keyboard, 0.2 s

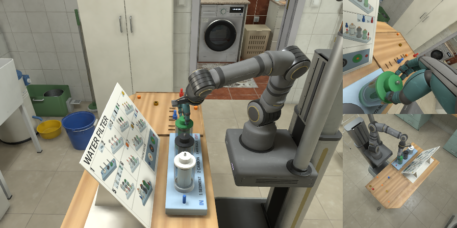R 48 516 765, 0 100 -1, -24 1 97, 38, tips 14 14 104, 21 65 105, 5 65 105. Base. Camera 684, 0 55 84, 100 0 0

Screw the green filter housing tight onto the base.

> q22
